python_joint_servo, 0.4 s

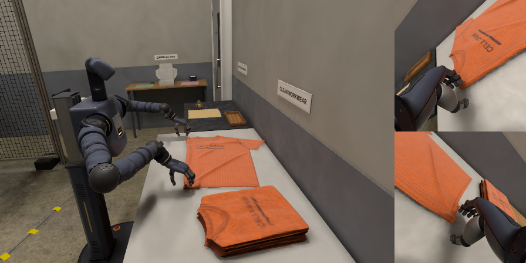R joints 68 68 -87 138 -147 74 -102, 434 -223 867, 4 0 -100, 100 1 4, 60, tips 15 9 124, 21 84 125, 4 84 125, -12 85 122, -28 87 109. L joints -32 73 23 127 51 -57 36, 433 396 866, 4 1 -100, -100 -1 -4, 41, tips 15 -19 124, 21 -75 125, 4 -74 125, -13 -75 121, -27 -77 109. Torso joints 643. Base. Camera 490 -1223 1499, 3 93 -36, 100 -5 -5
right.servo_j([1.192, 1.184, -1.518, 2.412, -2.565, 1.288, -1.777])
right.gripper.move(0.060)
right.move_thumb(0.015, 0.009, 0.124)
right.move_index(0.021, 0.084, 0.125)
right.move_middle(0.004, 0.084, 0.125)
right.move_ring(-0.012, 0.085, 0.122)
right.move_little(-0.028, 0.087, 0.109)
left.servo_j([-0.552, 1.282, 0.393, 2.214, 0.883, -0.997, 0.630])
left.gripper.move(0.041)
left.move_thumb(0.015, -0.019, 0.124)
left.move_index(0.021, -0.075, 0.125)
left.move_middle(0.004, -0.074, 0.125)
left.move_ring(-0.013, -0.075, 0.121)
left.move_little(-0.027, -0.077, 0.109)
torso.move(0.643)
base.move(0.000, 0.000, 0.000)

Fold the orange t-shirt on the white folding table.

right.servo_j([1.356, 1.126, -1.454, 2.291, -2.295, 1.327, -1.912])
right.move_little(-0.027, 0.087, 0.110)
left.servo_j([-0.433, 1.647, 0.277, 2.112, 1.109, -0.891, 0.765])
left.gripper.move(0.040)
left.move_index(0.021, -0.074, 0.125)
left.move_little(-0.027, -0.076, 0.109)
